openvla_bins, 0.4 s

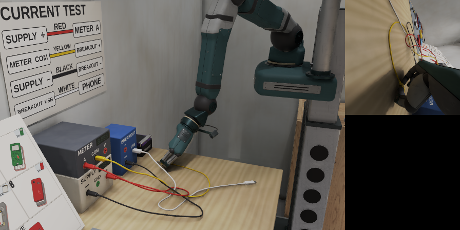R -24 161 1072, -53 72 44, -30 32 -90, 2, tips 17 34 106, 18 57 108, 7 44 74. Base. Camera 1330, 0 -94 -33

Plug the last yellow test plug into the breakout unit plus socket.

128 128 128 128 128 128 0 128 128 128 128 128 128 128 128 125 128 128 128
